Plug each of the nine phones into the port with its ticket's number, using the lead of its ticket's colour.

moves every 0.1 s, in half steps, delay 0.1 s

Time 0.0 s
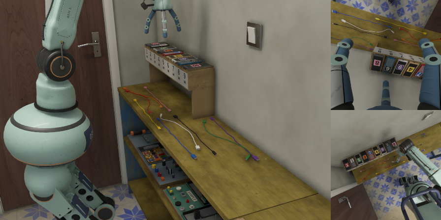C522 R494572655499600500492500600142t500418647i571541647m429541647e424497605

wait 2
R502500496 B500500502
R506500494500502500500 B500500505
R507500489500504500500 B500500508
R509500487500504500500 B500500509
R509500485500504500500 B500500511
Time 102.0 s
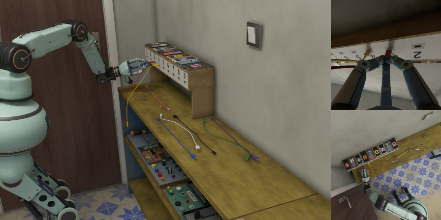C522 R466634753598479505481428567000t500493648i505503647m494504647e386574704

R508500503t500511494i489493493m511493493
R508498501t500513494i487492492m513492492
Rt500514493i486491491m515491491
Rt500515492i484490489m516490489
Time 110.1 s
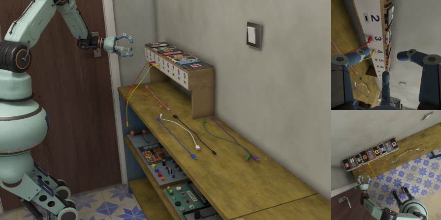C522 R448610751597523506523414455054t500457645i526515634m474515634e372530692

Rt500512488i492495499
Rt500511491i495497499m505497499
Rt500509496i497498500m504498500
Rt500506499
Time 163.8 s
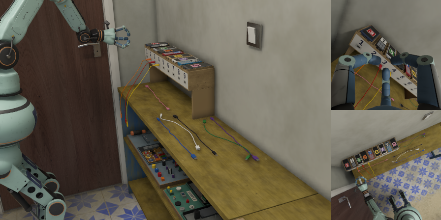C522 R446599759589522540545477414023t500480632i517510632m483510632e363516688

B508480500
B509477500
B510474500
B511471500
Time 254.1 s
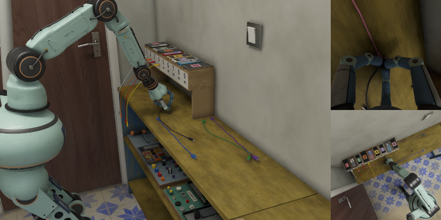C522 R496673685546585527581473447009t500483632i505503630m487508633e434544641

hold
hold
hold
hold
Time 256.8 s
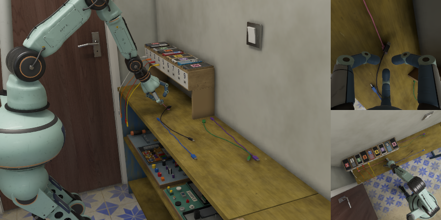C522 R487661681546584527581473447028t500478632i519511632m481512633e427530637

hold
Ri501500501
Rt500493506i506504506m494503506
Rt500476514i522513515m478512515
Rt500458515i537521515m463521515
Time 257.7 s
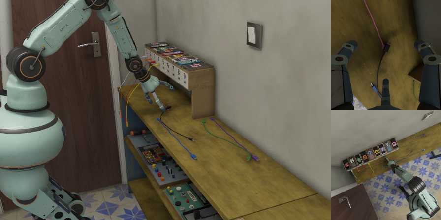C522 R487661681546585527581473447141t500421647i567539648m433539648e427530637

hold
hold
Rt500506501i496497500m505497500
Rt500514500i490494500m510494500
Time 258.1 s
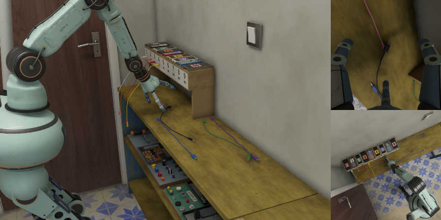C522 R487661681546585527581473447142t500420647i569540647m431540647e427530637

R500500498502500498500t500512500m510495500
R498500496t500509499i491495499m509495499
R498500496504498496500t500505500i491495500m509495500
R498500496504498494500t500505500i491494500m509494500
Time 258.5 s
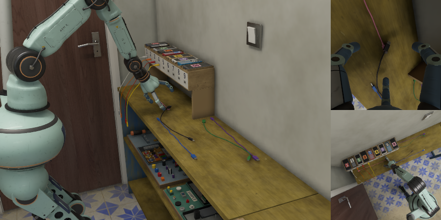C522 R487661680547583529580473447115t500434647i556533647m444532647e427530637

R498500494504498494500t500505500i490494500m510494500
R496500496504498494500t500507500i491494500m510494500
R496502496504498494500t500508500i490495500m510495500
R498502496504498494500t500508500i490494500m510494500
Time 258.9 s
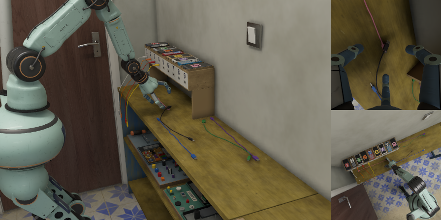C522 R486661679551580532580470448091t500442647i545526647m456525647e427530637

R498502494504500494500t500508500i490494500m510494500
R496500494504498494500t500508500i490494500m510494500
R496500496506498496500t500508500i489494500m511494500
R498500496506498496500t500511500i489494500m511494500
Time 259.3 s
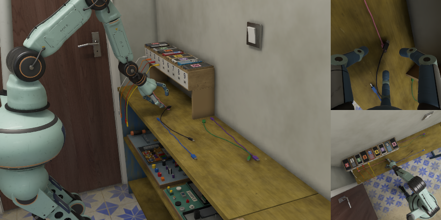C522 R486661678554577535579468448066t500452647i533519647m468518647e428531636

R498502494504498494500t500512500i489494500m511494500
R498500494504498494500t500512500i489494500m511494500
R498500496504498494500t500513500i495497500m505497500
R498502494504498494500t500513500i495497500m504497500
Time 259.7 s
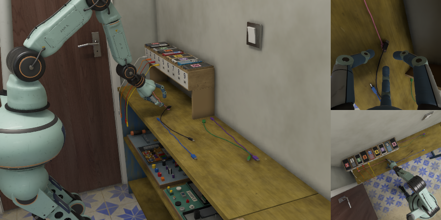C522 R485661678557573538578466448037t500468647i521512647m480512647e428532636

R498502494504500494500i498499499m502499499
R498502496506500494500t500506497i488493495m511494495
R496502496506498494500t500504500i498499500m501500500
R498500494504498494500t500506498i494496497m506496497
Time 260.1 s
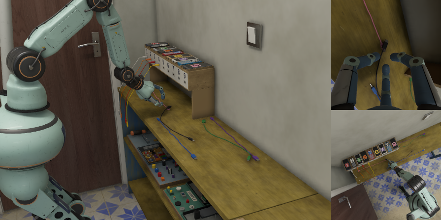C522 R485661677559569541577465447020t500478646i514508645m486508645e430533636

R498500494504498494500t500512496i489493494m512493494
R498502496504498494500t500500501i504502502m496502502
R496502496504498494500
R496500496504498494500
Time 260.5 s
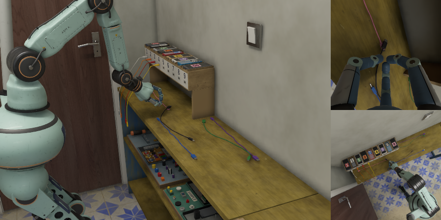C522 R484661676562565543576462447018t500482646i514508646m486508645e431534636

R498500494504498494500m496502501
R498502494506498494500i501501500
R498502494506498494500
R498502496504498494500
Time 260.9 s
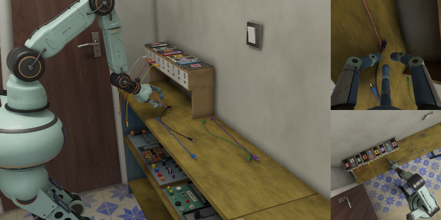C522 R484661675564561547575461447025t500480647i518510647m482510647e432536636

R498502496504498496500
R498502496504500496500
R498502496504500496500
R498504498502498496500
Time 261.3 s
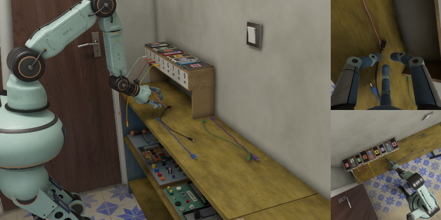C522 R483661674566557548574459447025t500480647i518510647m482510647e434538636

R500506498
R500506498502500498500
R500508498
R500508500
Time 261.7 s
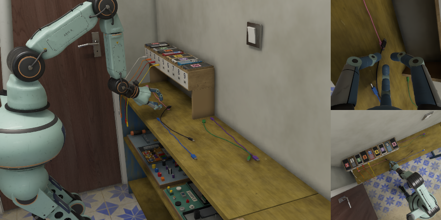C522 R483663673567556549574459447025t500480647i518510647m482510647e435541636

R500508502
R500508500
R500508500
R500506500
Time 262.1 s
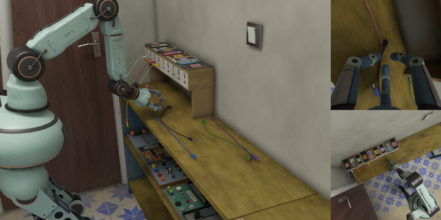C522 R483664673567556549574459447025t500480647i518510647m482510647e436542637

R500506500
R500506500
hold
R500502500
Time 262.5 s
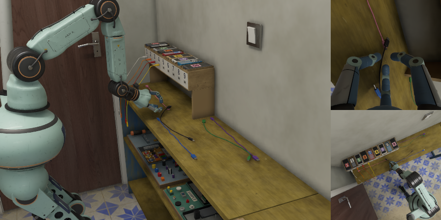C522 R483666673567556549574459447025t500480647i518510647m482510647e436543637

hold
hold
hold
R506502504500494500500
R513504509500486500500
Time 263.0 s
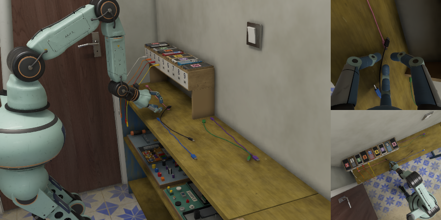C522 R484666674566556550575459448025t500480647i518510647m482510647e436544637

R521508515500478500500
R527510518500472500500
R527512520498470500500
R525512518500472500500
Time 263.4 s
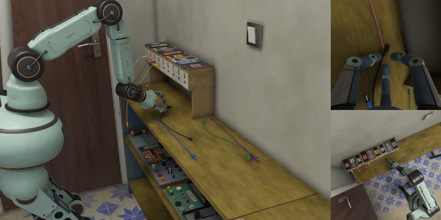C522 R488668678555556562583459463025t500480647i518510647m482510647e441546632

R521512515500482500500
R513514511500490500500
R507510510
R504508506
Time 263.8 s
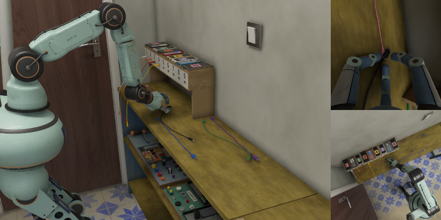C522 R491671681549556567586459471025t500480647i518510647m482510647e443550630

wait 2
R500500500
hold
Rt500505500i496497500m504498500
R502502502
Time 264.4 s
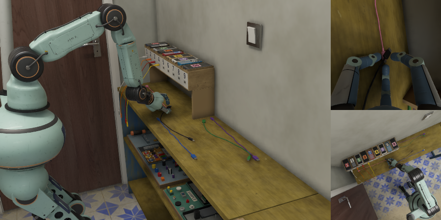C522 R492671681549556567586459471023t500481647i517510647m483510647e443551630

R504506504t500506500i495497500m504498500
R504506504t500505500i495498500m504498500
R502504502t500505500i495498500m504498500
R500504500t500505500i495497500m504497500
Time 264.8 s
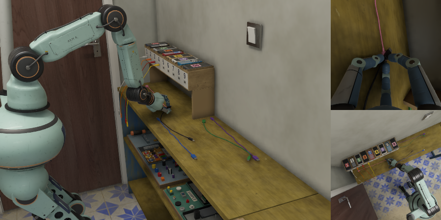C522 R492672682549556567586459471010t500488647i511507647m488507647e444552631

R500504500t500505500i495497500m504497500
R500504500t500505500i495497500m504497500
Rt500502499i497498498m502498499
Rt500506497i492495495m507495496
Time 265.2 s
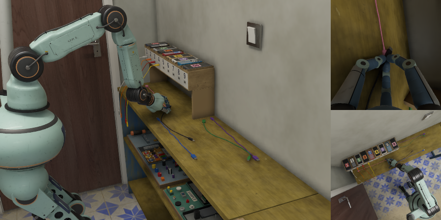C522 R492673682549556567586458471004t500492648i508505648m491506647e444552631

Rt500508496i490494494m509494495
hold
hold
hold
